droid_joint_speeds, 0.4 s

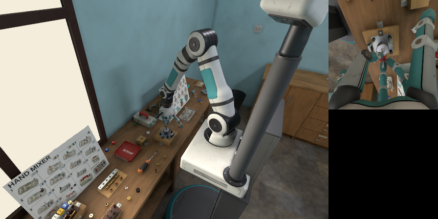R joints 19 25 129 0 26 43, 435 -132 146, 0 0 -100, 46 -89 0, 15, tips 0 -15 146, 106 -34 136, 9 12 146, -9 13 146, -105 -34 135. Torso joints 742. Base. Camera -15 674 958, 40 -69 -60, -86 -51 2

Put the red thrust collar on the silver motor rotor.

[0.00, 0.14, -0.02, 0.00, -0.11, 0.00, 1.00, 0.000, 0.000, 0.000, 0.000, 0.000, 0.000, 0.000, 0.000, 0.000, 0.000, 0.000, 0.000, 0.000, 0.000, 0.000, 0.000, 0.000, 0.000, 0.000]
